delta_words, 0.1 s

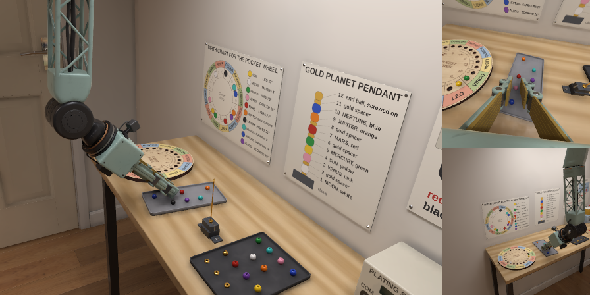R -109 529 889, 60 71 38, 54 0 -84, 23. Base. Camera 564, 3 41 91, 100 -8 0

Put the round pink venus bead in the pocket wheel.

R right 0 close 13 B500500500
